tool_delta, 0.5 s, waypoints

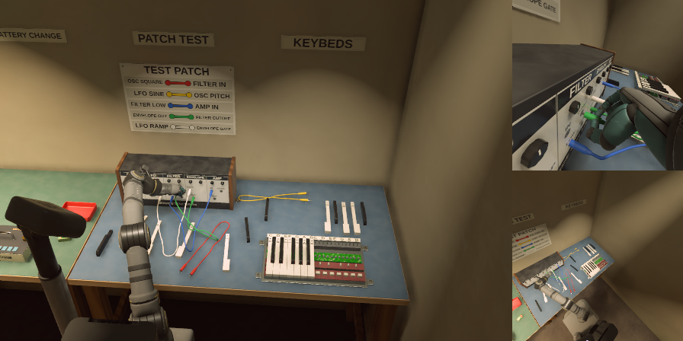R -309 1158 1460, 13 83 54, 99 -9 -10, 0, tips 15 31 90, 15 47 92, 5 38 53. Base. Camera 1244, 0 58 81, 100 0 0

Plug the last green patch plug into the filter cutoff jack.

R510498506500500500500t505527479i507475475m500500500 B500500500
